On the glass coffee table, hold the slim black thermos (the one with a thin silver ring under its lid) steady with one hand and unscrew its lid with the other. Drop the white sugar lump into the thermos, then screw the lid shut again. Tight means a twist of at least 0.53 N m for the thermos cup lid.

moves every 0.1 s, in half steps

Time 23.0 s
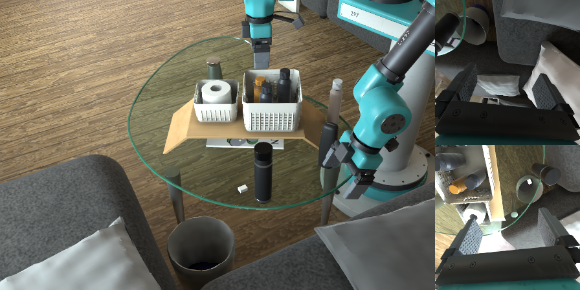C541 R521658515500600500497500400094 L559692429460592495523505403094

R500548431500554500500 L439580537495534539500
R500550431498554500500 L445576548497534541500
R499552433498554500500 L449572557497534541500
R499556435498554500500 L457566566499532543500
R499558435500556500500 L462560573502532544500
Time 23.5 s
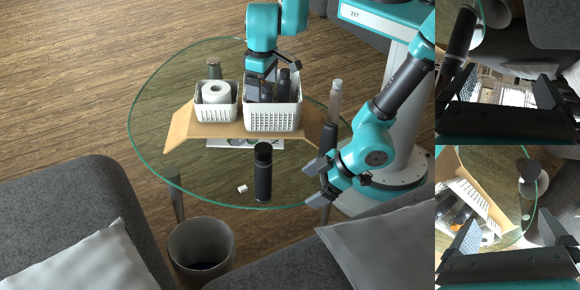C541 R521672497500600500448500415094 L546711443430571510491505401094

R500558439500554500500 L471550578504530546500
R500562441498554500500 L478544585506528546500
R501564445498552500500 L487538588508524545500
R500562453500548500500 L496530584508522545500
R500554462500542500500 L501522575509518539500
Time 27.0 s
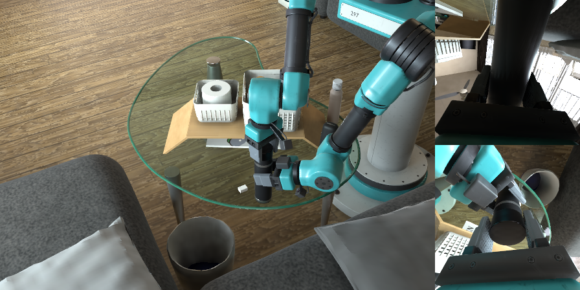C541 R521711479500600499428500431050 L517732480410526534465500406052

R500500500500398502500
R500500500500392502500
R500500500500394502500
R498500500500394502500
R498500500500394502500
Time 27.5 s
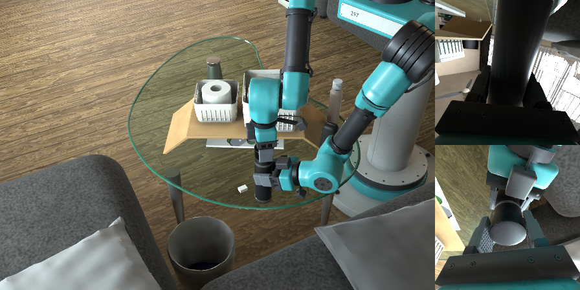C541 R521711479501600500519500402050 L517732480410526536463500407052

R498500500498394502500
R498500498498396502500
R498500498498396502500
R498500498499392504500
R498500498498392502500
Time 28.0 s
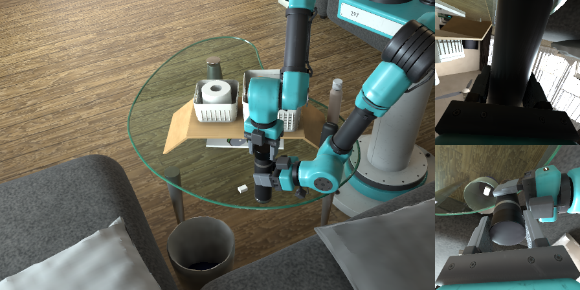C541 R521711480501600501592500461050 L517732480410525536463500407052

R498500498498396502500
R498500498498394502500
R499500496496396503500
R499500496496396503500
R499500496498396500500
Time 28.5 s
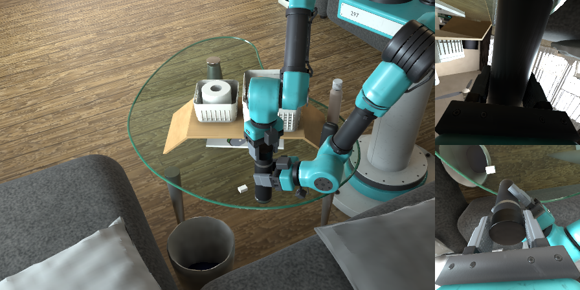C541 R521711480500600501584499555050 L517732480410526536463500407052

R499500496498394500500
R500500498496394501500
R500500498496394501500
R500500498498394500500
R502500498498394500500
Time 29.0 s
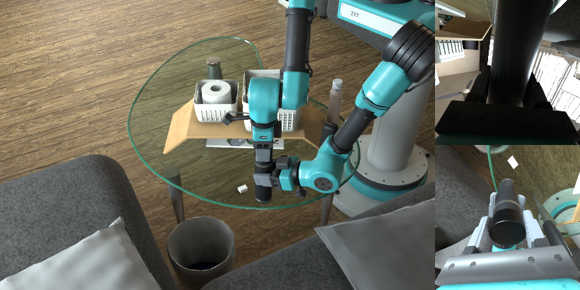C541 R521711479500600501500499600050 L517732480410526536463500407052

R502500498498396500500
R502500498498404500500
R502500498498420500500
R500496500500448498500
R500492500500478500500
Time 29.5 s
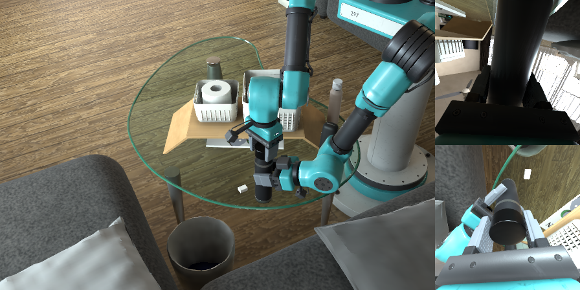C541 R521710479500600500436500577050 L517732480411526536462500407052

R500492500500494500500
hold
hold
R500496500
R500474500
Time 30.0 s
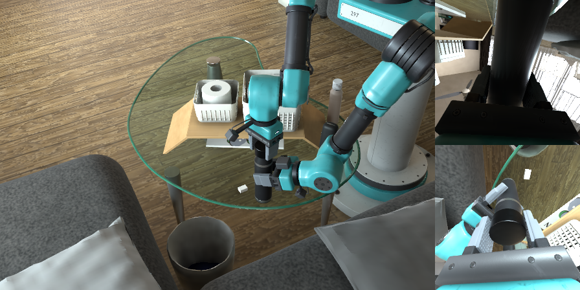C541 R521709479500600500435500576050 L517732480411526536462500407052

R496448503500502500500
R482440513500512500500
R464448524500524500500 L502500500
R446472538500532500500 L512494500
R437494545500536500500 L524490500
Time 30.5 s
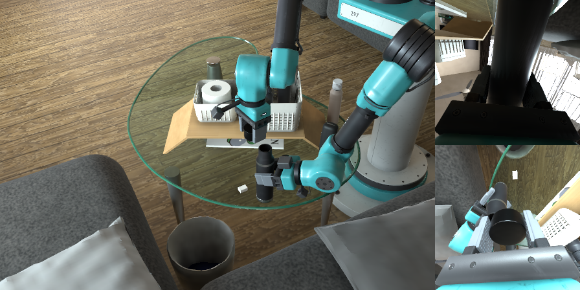C541 R512697485500600500451500587050 L519731480410526536463500407052

R432504550500538500500 L542492497
R432506550500536500500 L558496496
R435506548500536500500 L566498497
R439506545500534500500 L562500497
R451504535500526500500 L544506498
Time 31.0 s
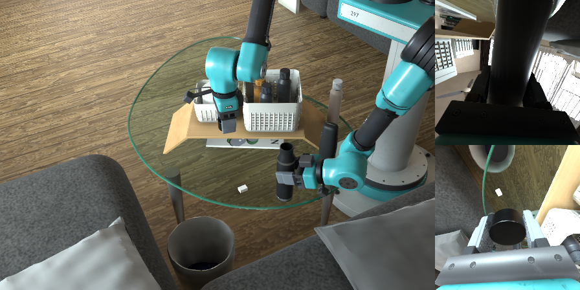C541 R494699498500600500482500598050 L535730480410526536463500407052

R464504526500520500500 L528512499
R482502513 L512508500
hold
hold
hold
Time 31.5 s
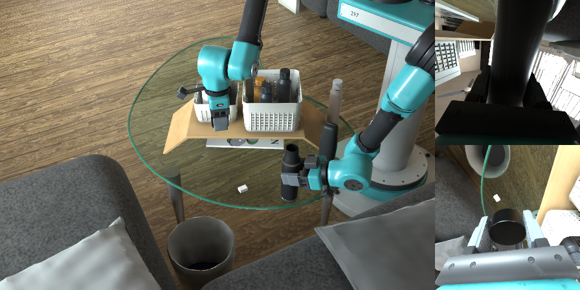C541 R491699500500600500488500599050 L537731480410526536462500407052

hold
R500526500
R500556500
R502586500
R500598500
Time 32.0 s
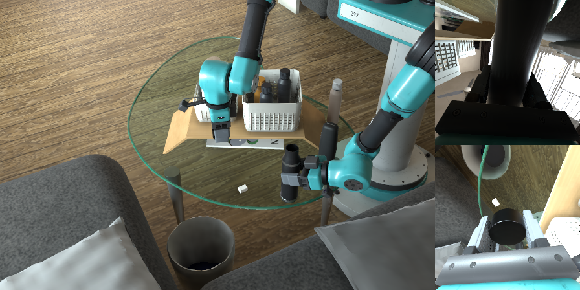C541 R491712500500600500488500599050 L537732480410526536462500407052

R500608502
R500610500
R502608500 L500502500
R500608502
R500600500
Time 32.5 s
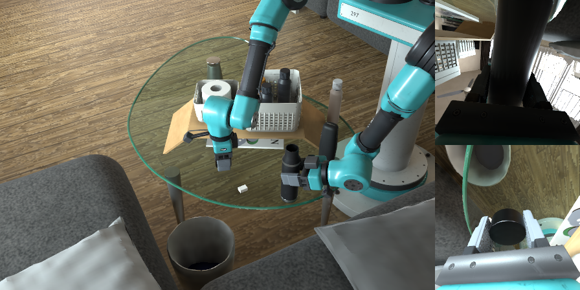C541 R491742500500600500488500599050 L537732480410526536462500407052

R500594500
R500572500
R500548500
R500522500
R500508500
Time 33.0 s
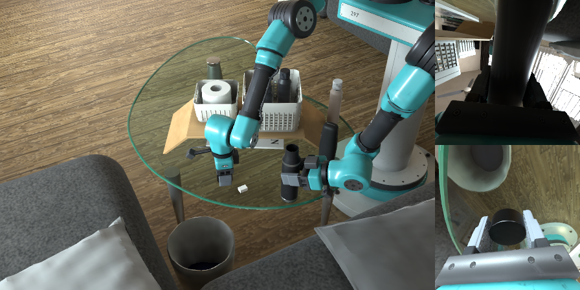C541 R491756500500600500488500599050 L537732480410526536462500407052

hold
hold
R500502500500502500515
hold
R500500500500500500500
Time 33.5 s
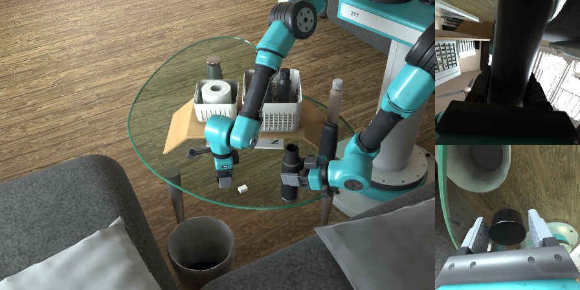C541 R491756500500600500489500599065 L537732480410526536462500407052

hold
R500496500
R500474498
R501452496500498502500
R512450486505486515500
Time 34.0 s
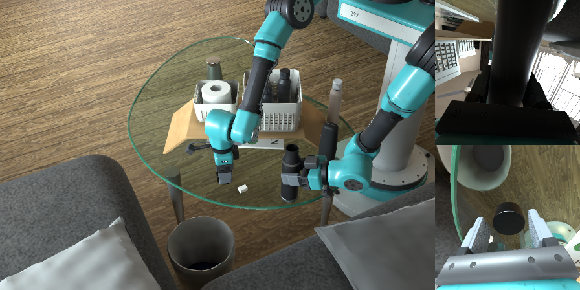C541 R491749500498600500487499599065 L537732480410526536462500407052

R524466474509476529500
R532480464503470530500
R536494459494470523500
R536500459489470520500
R534502462486474515500
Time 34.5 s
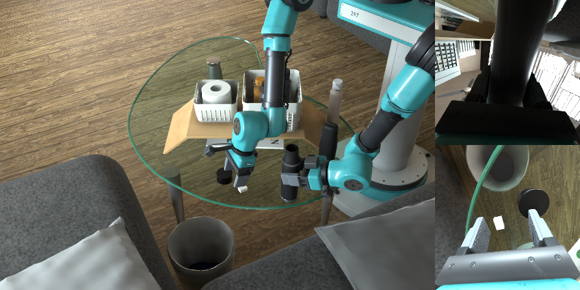C541 R500745490474596494462495592065 L537732480410526536462500407052

R527506469485480509500
R515506483489488504500
hold
hold
R498500500
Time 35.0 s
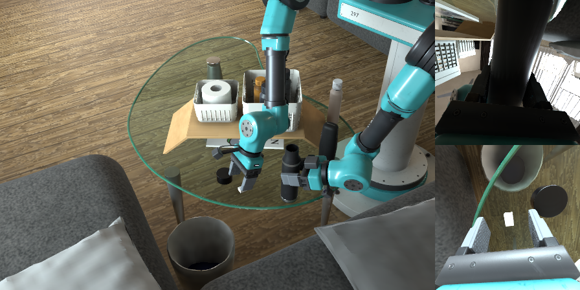C541 R503746487472595486455500590065 L537732480410526536462500407052

hold
hold
R500500500500500500466
hold
hold
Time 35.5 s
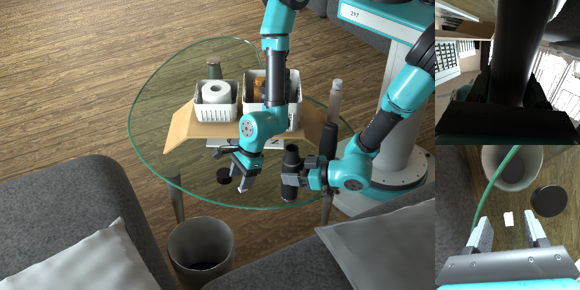C541 R503746487472595486455500590049 L537732480410526536462500407052

hold
hold
hold
R496510499500502500500
R491528495500504500500
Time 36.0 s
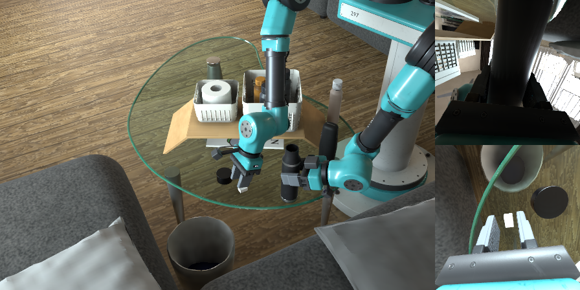C541 R502748486472595486456500590031 L537732480410526536462500407052

R493540493500506500500
R497540496
R500530498
hold
hold
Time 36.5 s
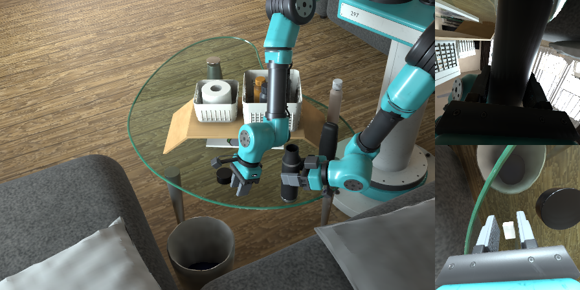C541 R502755486472595487458500591031 L537732480410526536462500407052

hold
hold
R500500500500500500497
hold
R500500500500500500497
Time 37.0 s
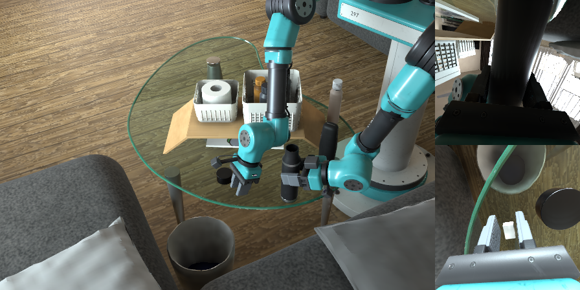C541 R502755486472595487458500591025 L537732480410526536462500407052

hold
R500500500500500500497
hold
R498500500500500500497
hold
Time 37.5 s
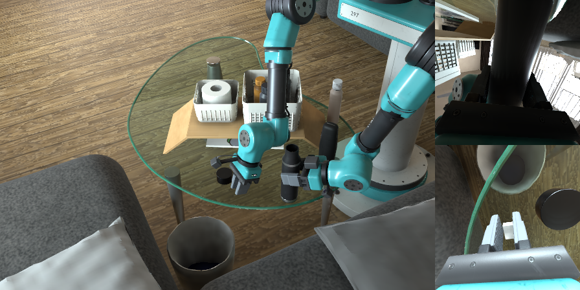C541 R501755486472595487458500591019 L537732480410526536462500407052

R500500500500500500497
hold
R500500500500500500497
R500500500
R500486500
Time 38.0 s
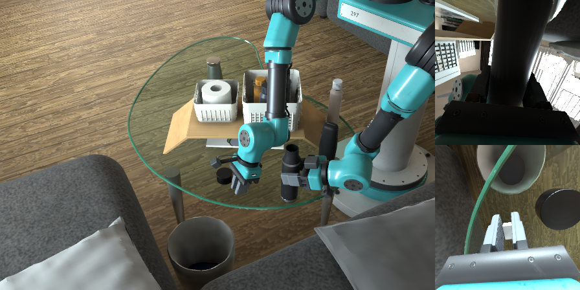C541 R502755486472595487458500591016 L537732480410526536462500407052

R500460500500500500496
R504430497500500500509
R512410498
R516410499508508499500
R520424501520524497500
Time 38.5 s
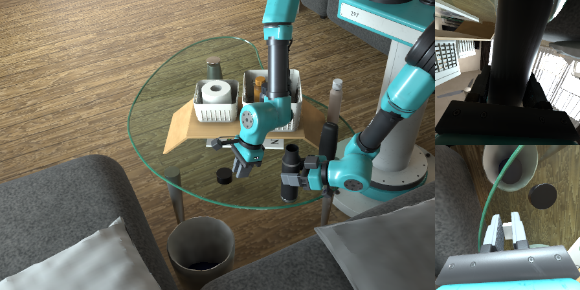C541 R504735485471595491463497593016 L537732480410526536462500407052

R526434500527534493500
R532438499528536487500
R540442497525538478500
R548446496519538468500
R556448493513538459500
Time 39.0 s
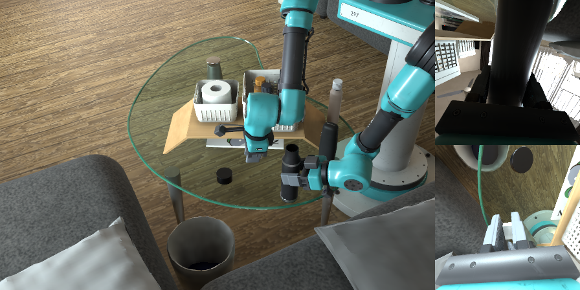C541 R514719485492598518493481598016 L537732480410526536462500407052

R557450490508534452500
R557454488501530445500
R555456487494524444500
R552456485488522441500
R548458486484518440500
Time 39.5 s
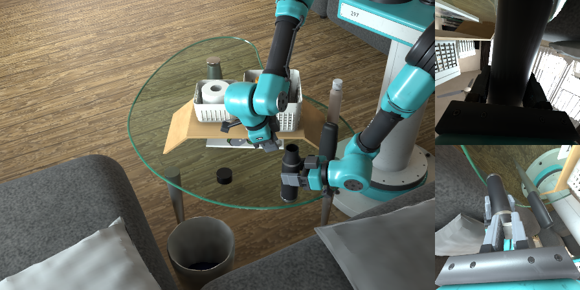C541 R529706482544589511508484598016 L537732480410526536462500407052

R544460486482514440500
R542466487480510445500
R539476489477508447500
R529492491478506455500
R517510493482506467500
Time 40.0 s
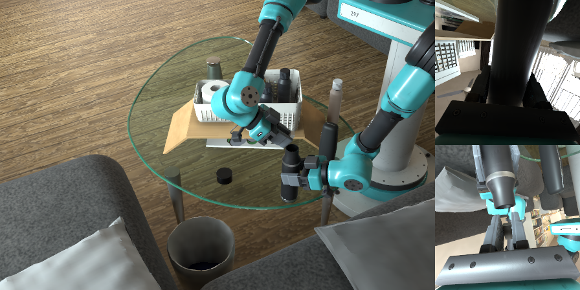C541 R538700479579561493511498599016 L537732480410526536462500407052

R508516497489504482500
hold
R500502500500502498500
hold
hold
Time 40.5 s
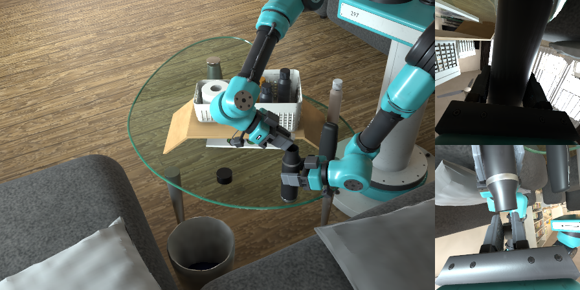C541 R539701478582556489513500599016 L537732480410526536462500407052

R504502501
R506502501
hold
hold
hold
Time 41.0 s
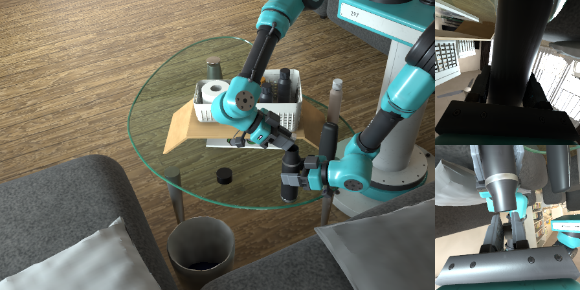C541 R540702479582556489513500599016 L537732480410526536462500407052

R500500500500500500540
R500500500500500500540
R500500500500500500540
R500500500500500500539
hold
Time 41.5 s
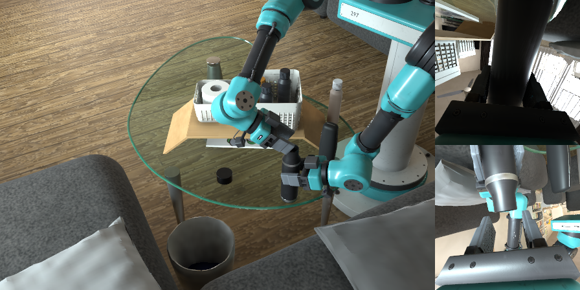C541 R540702479582556489513500599051 L537732480410526536462500407052

hold
hold
hold
R486494502501500506500
R463486508503500516500
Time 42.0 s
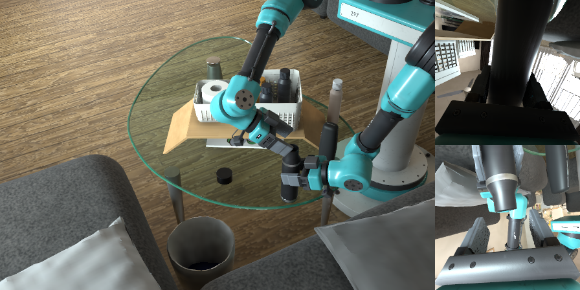C541 R537701479580559490513500599068 L537732480410526536462500407052

R440498518505500528500
R424532531509500539500
R414556541510500547500
R408564546509498551500
R408564546509494551500
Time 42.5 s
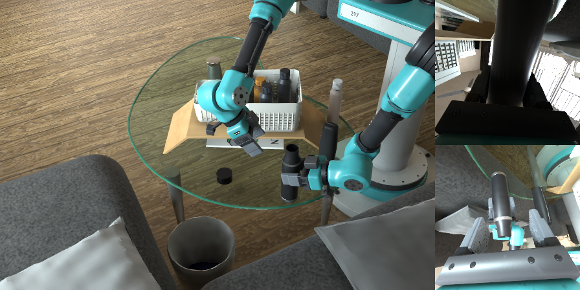C541 R516711489552585495512498599068 L537732480410526536462500407052

R408566546506492550500
R414568543504488548500
R418576540502486546500
R433584534499482543500
R449592525498480537500
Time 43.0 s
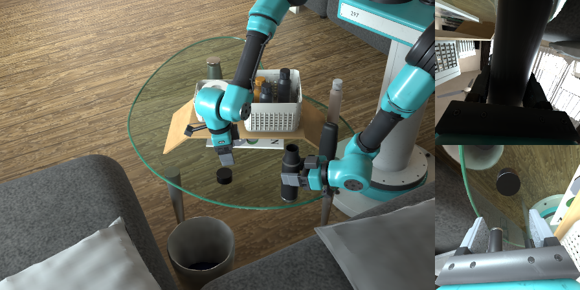C541 R495731499514599501500499600068 L537732480410526536462500407052

R468586514497480531500
R485570505498482523500
R496544499498486514500
R500522500
hold
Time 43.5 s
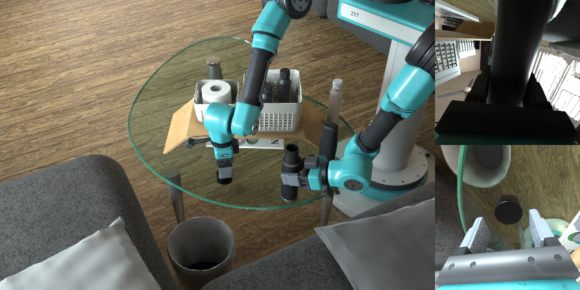C541 R492744500500600500489500599068 L537732480410526536462500407052

hold
hold
R500526500
R500550502
R501556504
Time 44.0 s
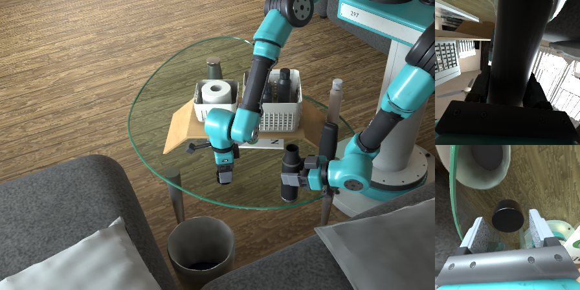C541 R492751500500600500489500599068 L537732480410526536462500407052

R498542502
R500526500
hold
hold
hold
